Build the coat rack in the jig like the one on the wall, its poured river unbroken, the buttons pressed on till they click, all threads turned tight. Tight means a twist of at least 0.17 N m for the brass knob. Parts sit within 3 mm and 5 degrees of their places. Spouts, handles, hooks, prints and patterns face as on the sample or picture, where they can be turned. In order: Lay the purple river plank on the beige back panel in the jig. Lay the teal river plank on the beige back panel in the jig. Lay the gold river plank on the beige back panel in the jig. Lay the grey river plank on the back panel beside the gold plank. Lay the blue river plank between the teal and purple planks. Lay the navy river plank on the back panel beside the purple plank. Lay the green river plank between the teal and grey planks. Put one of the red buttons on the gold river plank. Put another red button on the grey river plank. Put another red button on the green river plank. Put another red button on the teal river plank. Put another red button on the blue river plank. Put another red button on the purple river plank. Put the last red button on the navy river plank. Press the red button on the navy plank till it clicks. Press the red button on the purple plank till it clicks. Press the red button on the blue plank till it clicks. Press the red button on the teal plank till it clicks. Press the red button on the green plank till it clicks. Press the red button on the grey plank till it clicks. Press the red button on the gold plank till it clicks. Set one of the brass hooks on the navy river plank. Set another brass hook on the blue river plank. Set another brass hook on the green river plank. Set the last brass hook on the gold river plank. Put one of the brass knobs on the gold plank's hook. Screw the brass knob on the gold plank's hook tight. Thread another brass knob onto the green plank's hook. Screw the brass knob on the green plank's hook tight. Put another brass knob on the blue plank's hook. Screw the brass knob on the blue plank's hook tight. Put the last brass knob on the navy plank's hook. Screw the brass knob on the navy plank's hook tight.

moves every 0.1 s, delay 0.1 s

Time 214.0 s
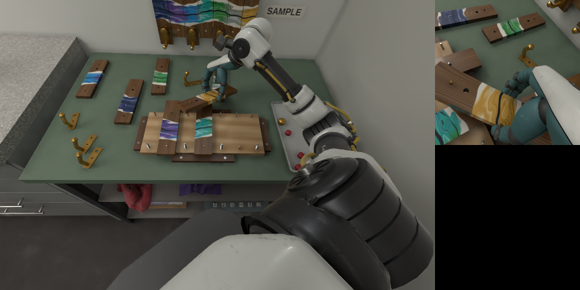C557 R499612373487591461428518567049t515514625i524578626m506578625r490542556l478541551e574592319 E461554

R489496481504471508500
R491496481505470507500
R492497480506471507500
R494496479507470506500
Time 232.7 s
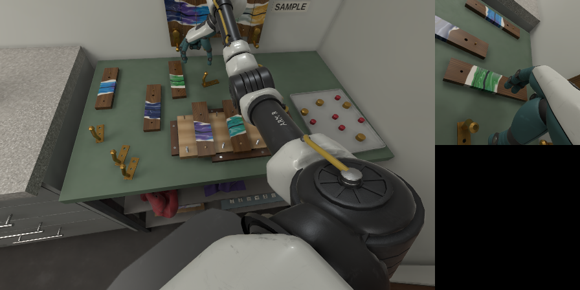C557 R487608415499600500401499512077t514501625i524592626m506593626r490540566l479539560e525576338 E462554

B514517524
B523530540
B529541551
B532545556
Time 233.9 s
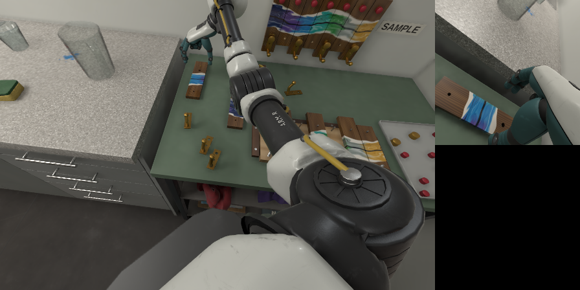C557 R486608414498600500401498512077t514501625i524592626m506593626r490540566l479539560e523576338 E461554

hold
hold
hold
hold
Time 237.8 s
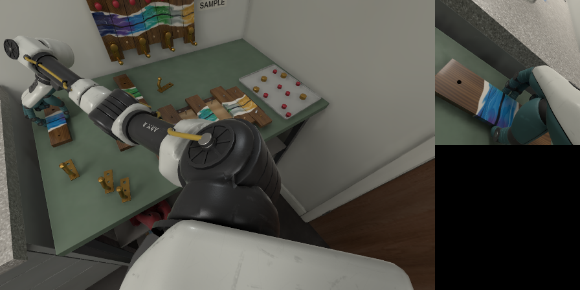C555 R371628361498600499416498445049t515512624i524576625m506576625r490540563l479539557e451582325 E421554

Rr500500497l500500498
R501497498r500500497l500500498
hold
Rr500501497l500501498
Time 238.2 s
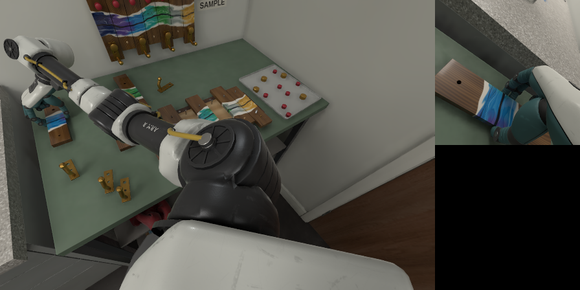C555 R371628361498600499416498445049t515511624i524575626m506575626r490540560l479539554e450582325 E421554

hold
hold
R502494498i499492498r499501498l500501499
R503490498501501500500
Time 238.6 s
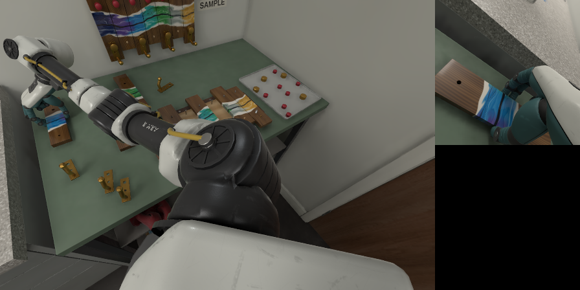C555 R371627360498600499416498445049t515511624i523575626m506575626r490541557l479540552e451582325 E421554

R509484501501506500500
R516481502500513500500r500502499l500501499
R524483504500519500500
R528488505500524500500
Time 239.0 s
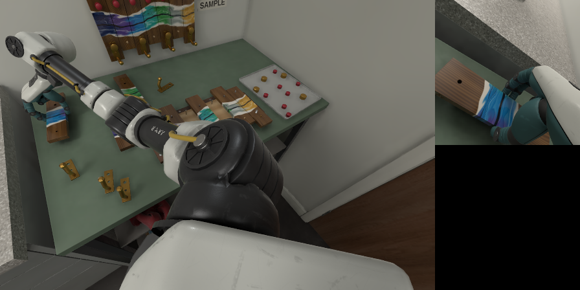C555 R376622362498600500408498460049t515511624i523576625m506575626r490543556l478542551e461592329 E421554

R530490506499527501500
R532491506499529501500
R533491506500529500500
R533491506500529500500
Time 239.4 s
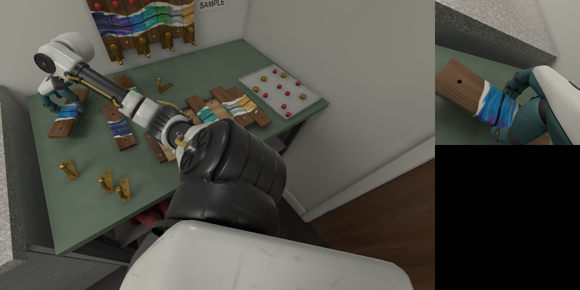C555 R389619365498600500400498499049t515511624i523576625m506575626r490543556l478542551e481601334 E421554

R533491506499529500500
R533491506499530500500
R533491507500530500500
R533491507500529500500
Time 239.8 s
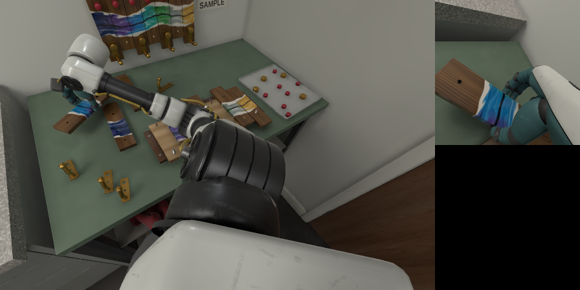C555 R402616368497600501409497541049t515511624i523576625m506575626r490543556l478542551e498600340 E421554

R533491507499529500500
R532491506499529500500
R530492506500528500500
R527493506500525500500
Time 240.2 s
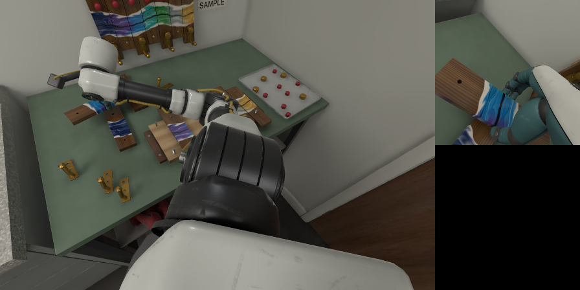C555 R414613371498600502430497571049t515511624i523576625m506575626r490543556l478542551e508594345 E421554

R522494504499520499500
R516494503499515499500
R509496501500509500500
hold
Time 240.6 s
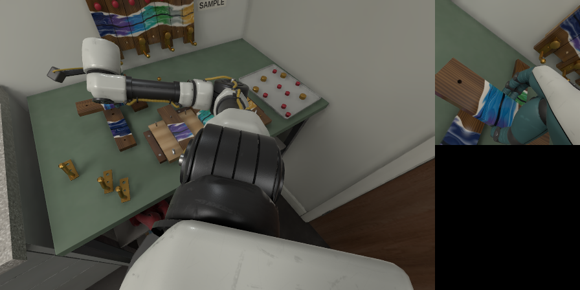C555 R423611373498600502452497587049t515511624i523576625m506575626r490543556l478542551e515585350 E421554

hold
hold
Rt500519497i500492499
hold
R499498499
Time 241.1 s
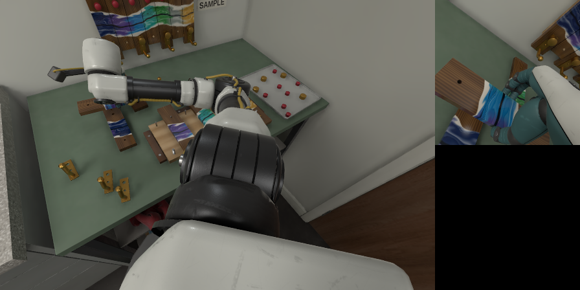C555 R423611373498600502452497588049t515511624i524576625m506575626r490543556l478542551e515585350 E421554

hold
R499499499
hold
R499498499
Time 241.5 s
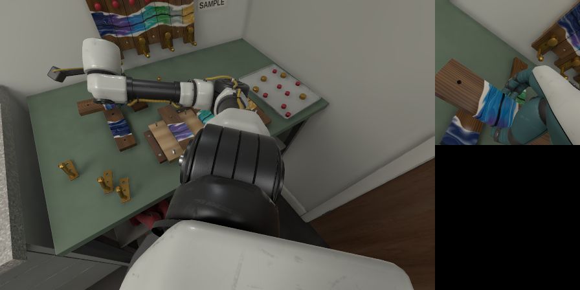C555 R423612373498600502452497588049t515511624i524576625m506575626r490543556l478542551e514586350 E421554

hold
hold
R500494499e500496500
R500487499e499494497
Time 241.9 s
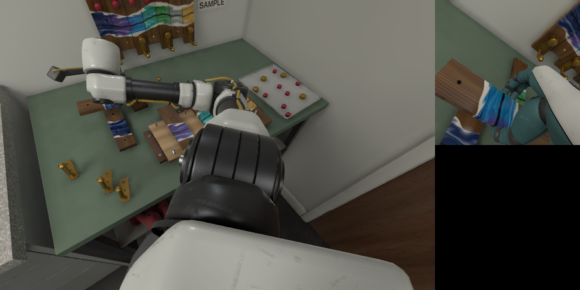C555 R422611373498600502452498588049t515511624i524576625m506575626r490543556l478542551e514587349 E421554

R500479498e497492494
R500474498e496489494
R501472498e496486496
R500475499e497486495
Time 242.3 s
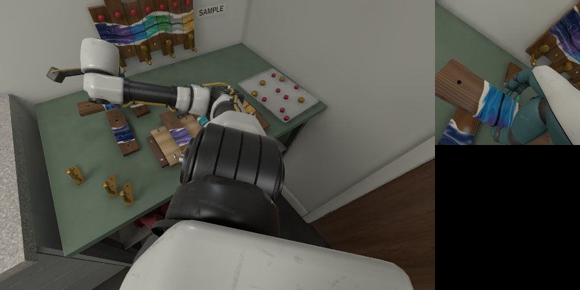C555 R420609374498600502452497588049t515511624i524576625m506575626r490543556l478542551e509591348 E421554

R500478499e497487494
R500478499e497486494
R500478499e497485495
R499478499e498484496
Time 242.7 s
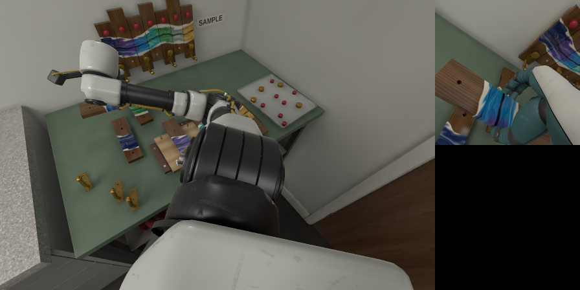C554 R417610375498600502452497588049t515511624i524576625m506575626r490543556l478542551e504595345 E421554

R499480498e498484496
R500479499e499483496
R500478498e499481497
R500478499e500480498
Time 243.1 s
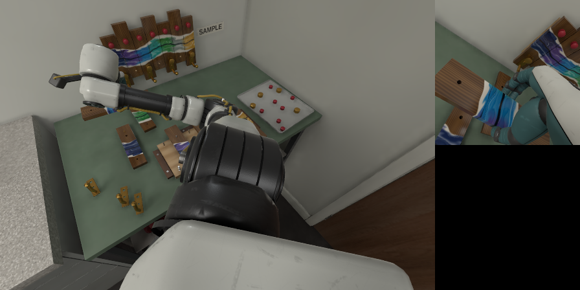C554 R415610375498600502452497588049t515511624i524576625m506575626r490543556l478542551e502598344 E421554

R500478499e500480498
R500479498e500480498
R499481498t502519498e500481498
R499485499e501483497
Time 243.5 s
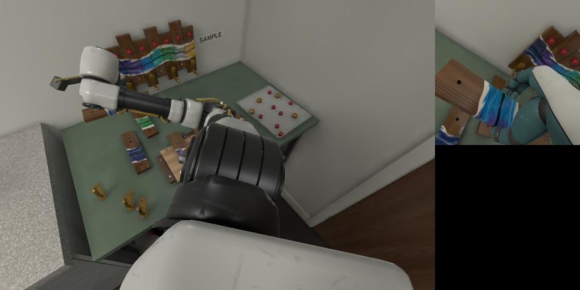C554 R414611375498600502452497588049t515511624i524576625m506575626r490543556l478542551e500600343 E421554

R500492499
hold
hold
hold
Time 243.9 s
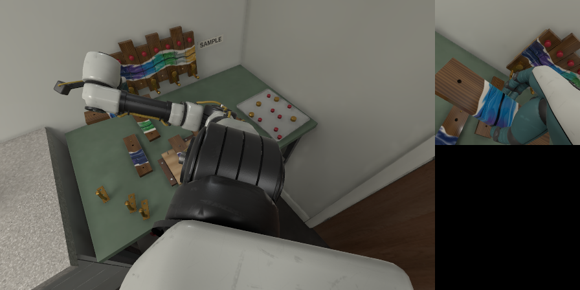C554 R414613375498600502452498588049t516511624i524576625m506575626r490543556l478542551e500600342 E421554

hold
hold
B501502498
B503509489
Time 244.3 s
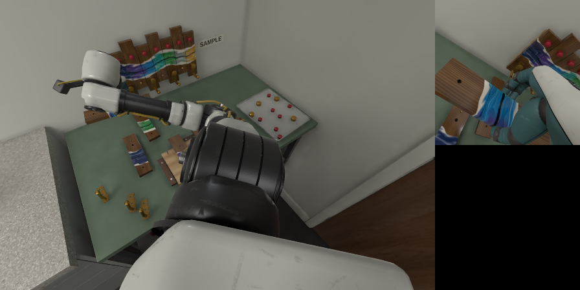C554 R414613375498600502452497588049t516511624i524576625m506575626r490543556l478542551e499600342 E421554

R499497498 B506520473
B510532456
B514541443
B516547436
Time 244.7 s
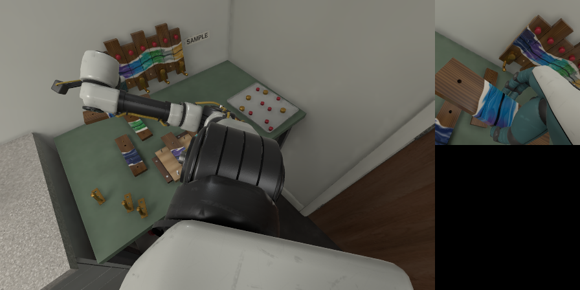C554 R414612373498600502452498588049t516511624i524576625m506575626r490543556l478542551e498600340 E421554

B517550433
B517548436
B515542442
Rt500519498 B512533453
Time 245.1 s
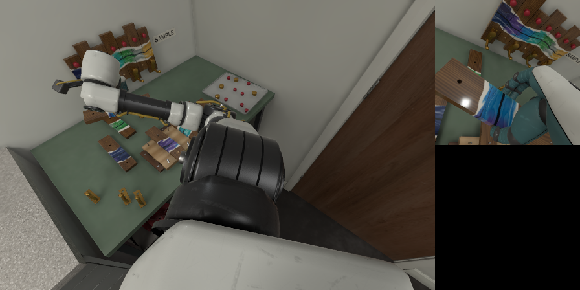C554 R414612376498600502452497588049t516511624i524576625m506575626r490543556l478542551e500599344 E421554

B508523468
B503510485
hold
hold
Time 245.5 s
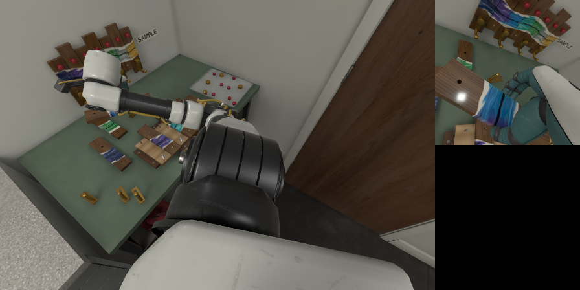C554 R414613376498600502452497588049t516511624i524576625m506575626r490543556l478542551e501599345 E421554

hold
hold
hold
hold
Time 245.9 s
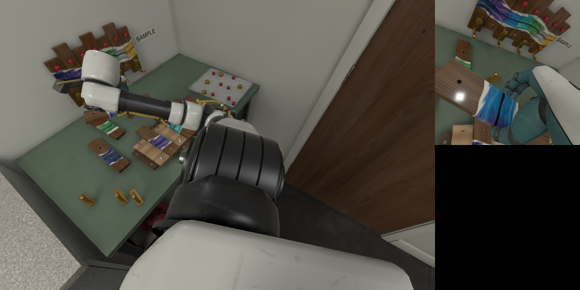C554 R414612375498600502452497588049t516511624i524576625m506575626r490543556l478542551e499600342 E421554

hold
hold
R505503501500504500500
R510509501500509500500
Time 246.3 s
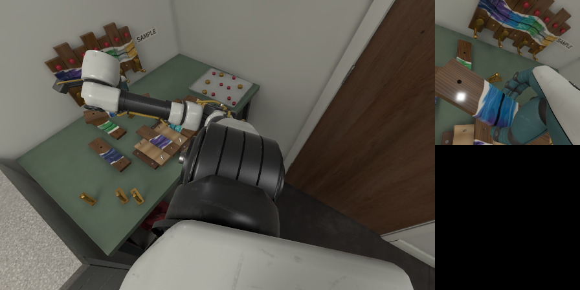C554 R414613375498600502454497589049t516511624i524576625m506575626r490543556l478542551e500600342 E421554

R515515502500514500500
R520520503500518500500
R524525504500521500500
R527529505500524500500
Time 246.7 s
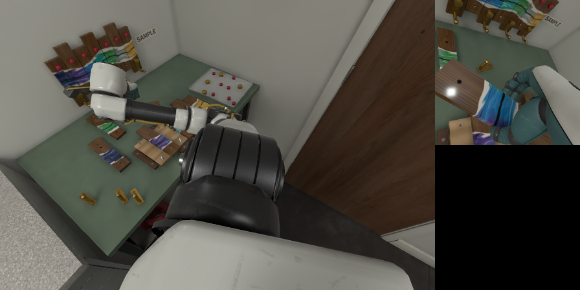C554 R422622377498600502476498597049t516511624i524576625m506575626r490543556l478542551e505602340 E421554

R528530506500525500500
R528529506500525499500
R528529506500525499500
R527529506500525500500
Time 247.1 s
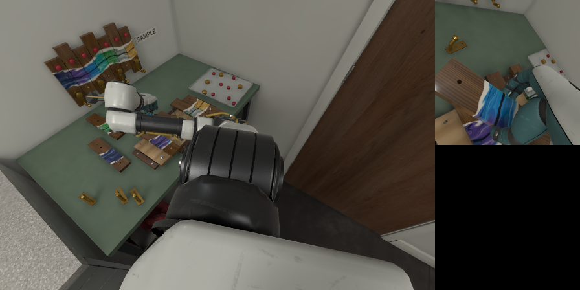C554 R433633380499600502508498600049t516511624i524576625m506575626r490543556l478542551e508606337 E421554

R528529506500525500500
R527528506500524500500
R525526505500522500500
R521523504500520500500
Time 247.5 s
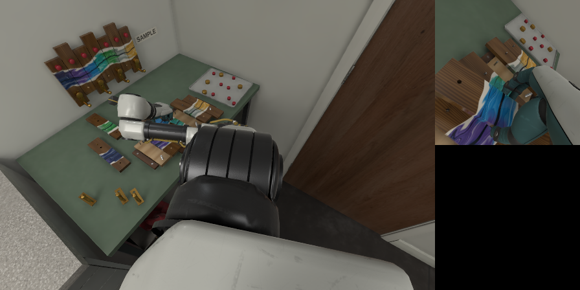C554 R445648383500600502546498589049t516511624i524576625m506575626r490543556l478542551e511609333 E421554

R514517503500513499500
R507512501500506499500
R502505499500502500500
hold
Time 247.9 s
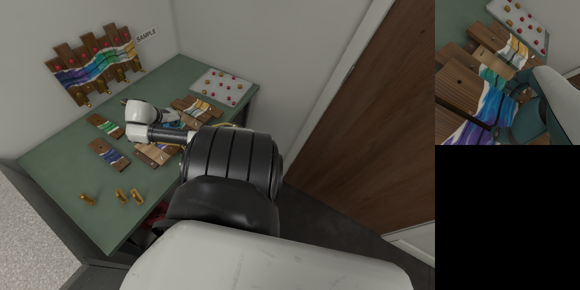C554 R450654384501600502557498582049t516511624i524576625m506575626r490543556l478542551e510611332 E421554

hold
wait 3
R499498500
hold
hold
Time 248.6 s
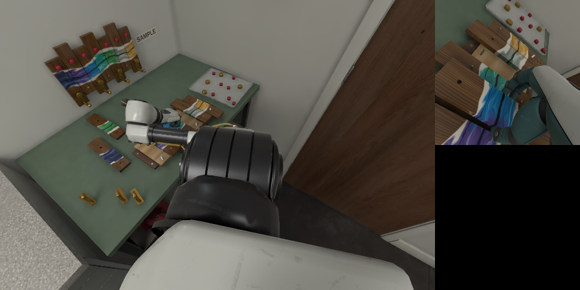C554 R449654384500600502557498582049t516511624i524576625m506575626r490543556l478542551e510611332 E421554

hold
R500500499499500499500
R500502499498500498500
R499503499
R499503499
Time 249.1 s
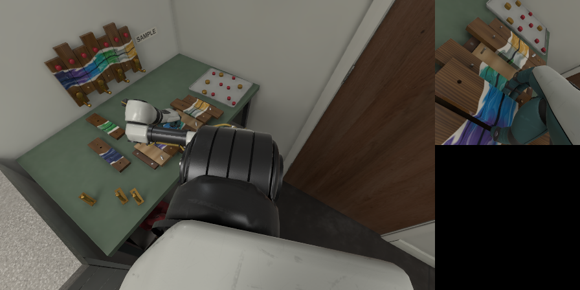C554 R449655384502600500557499582049t516511624i524576625m506575626r490543556l478542551e509611331 E421554

R500503499
R500504499
R500504499
R500504499
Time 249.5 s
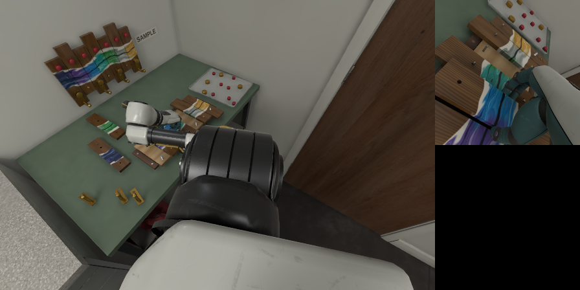C554 R449657384502600500557499582049t516511624i524576625m506575626r490543556l478542551e508613330 E421554

R500503499
R500503499
hold
R499499499
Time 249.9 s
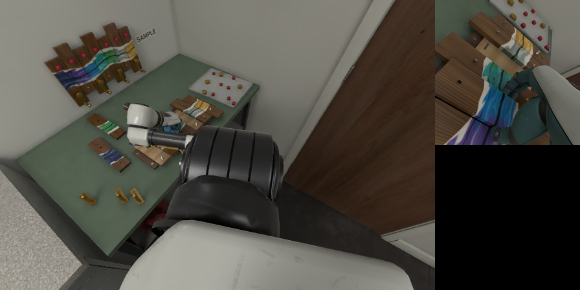C554 R450659384502600500557499582049t515511624i524576625m506575626r490543556l478542551e508613329 E421554

hold
hold
Rt501514498i499494499m500492497
R500498499t500505500i500498500m500497500
R500497499t500499500i500501500m500501500
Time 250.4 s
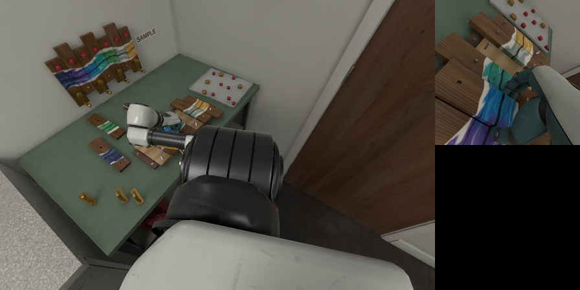C554 R449659384502600500557499582050t515511624i524576625m506576626r490543556l478542551e508613329 E421554

R500495499t500497500i500503500m500503500
R500489499t500496500i500505500m500505500
R498484498t500487500i500516500m500518499r500498504l500498504
R492479496t500492500i500514500m500515499l500499503
